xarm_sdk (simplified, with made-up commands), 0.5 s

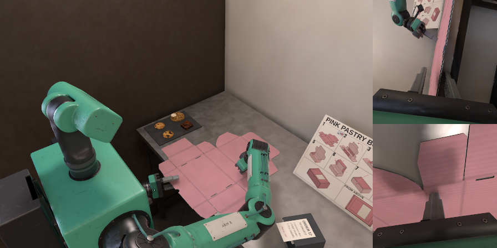R 701 103 18, 0 38 -93, -100 0 0, 0. L 432 244 8, 94 -33 1, 1 0 -100, 35. Base. Camera -17 -638 1083, 41 68 -61, 83 -55 -7
right.set_servo_cartesian([700.9, 103.2, 17.6, 180.0, 22.2, -89.8])
right.set_gripper_position(0)
left.set_servo_cartesian([432.1, 243.5, 7.6, -89.2, 0.1, -109.5])
left.set_gripper_position(270)
base.move(0.0, 0.0, 0.0)

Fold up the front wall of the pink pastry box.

right.set_servo_cartesian([700.1, 102.9, 9.4, 179.8, 22.0, -89.8])
right.set_gripper_position(3)
left.set_servo_cartesian([433.1, 244.9, 6.0, -89.3, 0.0, -109.5])
left.set_gripper_position(32)
base.move(-0.1, 0.0, 0.0)
